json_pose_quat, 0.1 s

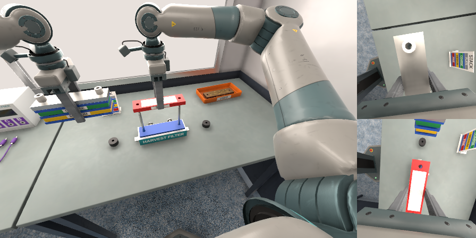R 561 -164 197, 0 0 -100, 98 -19 -1, 54. L 614 102 199, 0 0 -100, 98 -19 0, 59. Base. Head -26 43. Camera 133 -37 519, 65 -32 -69, -44 -90 0
{"right": {"position": [0.561, -0.164, 0.197], "rotation": [0.003, -0.773, -0.635, 0.000], "gripper": 0.054}, "left": {"position": [0.614, 0.102, 0.199], "rotation": [0.001, -0.773, -0.635, 0.000], "gripper": 0.059}, "base": [0.000, 0.000, 0.000], "head": [-0.457, 0.752]}

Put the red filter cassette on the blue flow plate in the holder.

{"right": {"position": [0.560, -0.164, 0.191], "gripper": 0.044}, "left": {"position": [0.613, 0.102, 0.205], "gripper": 0.048}}
